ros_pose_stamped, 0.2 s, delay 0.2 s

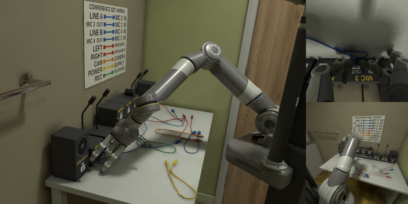R 407 596 38, 43 32 -85, -56 83 3, 8, tips 0 -18 158, 30 94 176, 0 13 161, -30 94 176. Camera -430 1059 574, 74 -60 -30, -61 -79 7
pose: {position: {x: 0.4072, y: 0.5964, z: 0.0378}, orientation: {x: -0.275, y: 0.921, z: 0.094, w: 0.261}}
gripper: {position: 0.0081}
thumb: {thumb_x: 0.0000, thumb_y: -0.0184, thumb_z: 0.1581}
index: {index_x: 0.0303, index_y: 0.0944, index_z: 0.1760}
middle: {middle_x: 0.0000, middle_y: 0.0130, middle_z: 0.1608}
ring: {ring_x: -0.0303, ring_y: 0.0945, ring_z: 0.1759}

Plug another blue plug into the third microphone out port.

pose: {position: {x: 0.4103, y: 0.5981, z: 0.0381}, orientation: {x: -0.276, y: 0.920, z: 0.094, w: 0.261}}
gripper: {position: 0.0000}
thumb: {thumb_x: 0.0000, thumb_y: -0.0054, thumb_z: 0.1501}
index: {index_x: 0.0303, index_y: 0.0944, index_z: 0.1759}
middle: {middle_x: 0.0000, middle_y: -0.0070, middle_z: 0.1477}
ring: {ring_x: -0.0303, ring_y: 0.0945, ring_z: 0.1758}
